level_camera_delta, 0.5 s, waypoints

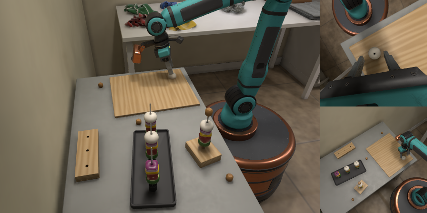R 48 598 1034, 31 95 -1, -4 0 -100, 57. Camera 660, 0 63 78, 100 0 0

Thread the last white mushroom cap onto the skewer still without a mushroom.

R500534498500500500500
